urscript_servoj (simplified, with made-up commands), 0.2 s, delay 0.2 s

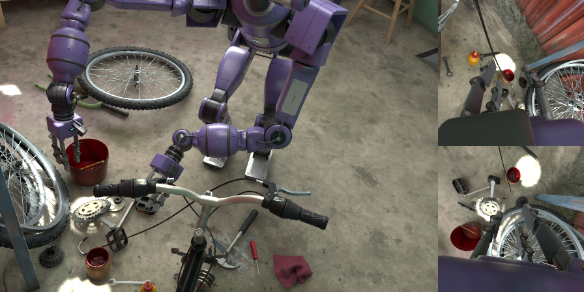R joints 101 98 -91 88 -75 40 -52, 645 -473 436, 19 10 -98, 86 -50 12, 38. L joints 70 11 -63 77 -38 -61 135, 629 -200 327, 85 -20 -49, 23 -68 69, 57. Torso joints 89. Camera 1585 236 1664, -69 -15 -71, -31 95 10
right: servoj([1.7599, 1.7076, -1.5884, 1.5313, -1.3144, 0.6968, -0.8996])
right: rq_move(179)
left: servoj([1.2179, 0.1930, -1.0914, 1.3435, -0.6667, -1.0678, 2.3505])
left: rq_move(141)
set_torso([0.089])

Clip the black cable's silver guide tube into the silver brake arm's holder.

right: servoj([1.7815, 1.7506, -1.5960, 1.5777, -1.3230, 0.6773, -0.8891])
left: servoj([1.2217, 0.2022, -1.0907, 1.3782, -0.6860, -1.0868, 2.3417])
set_torso([0.048])
